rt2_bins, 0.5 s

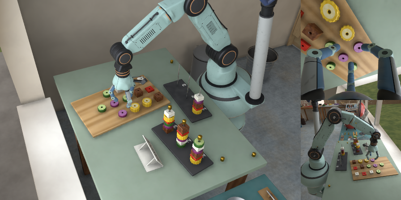R 479 20 81, -2 0 -100, 87 49 -2, 61, tips 0 -39 147, 33 19 146, -33 20 146. Base. Camera 834 995 1054, -32 -65 -69, -90 43 2

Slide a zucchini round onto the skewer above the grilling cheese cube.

0 197 95 110 127 127 130 144 128 128 128 128 128 128 128 128 128 128 128 128
